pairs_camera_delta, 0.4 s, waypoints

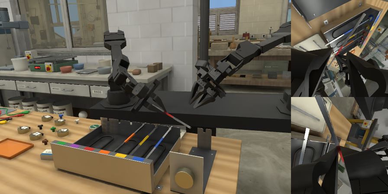R 69 54 847, 78 62 7, 61 -79 8, 5. L 167 21 789, -67 72 17, -63 -44 -64, 31. Camera 1239, -5 -96 -28

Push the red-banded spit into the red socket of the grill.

R: position x=-55 y=+3 z=+11 rotation rx=+2.6 ry=+16.0 rz=+4.9 grip=-5 | L: position x=+22 y=+1 z=-13 rotation rx=+7.9 ry=-11.0 rz=-9.1 grip=+12
